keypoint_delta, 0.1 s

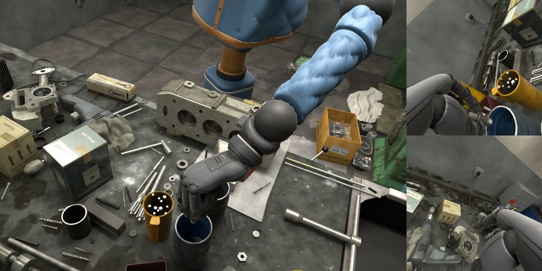R -237 280 800, 0 100 0, -87 0 -49, 96, tips 17 -13 122, 29 106 123, 6 107 125, -18 107 121. L 31 476 306, -7 95 -31, 95 16 28, 3, tips 17 -33 123, 25 -60 125, 6 -45 63, -14 -43 56. Camera 647, 6 68 73, 100 -9 0

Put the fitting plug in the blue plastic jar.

R500500500 L500527501495500499504502501t502492498i499508497m500501500r500500500
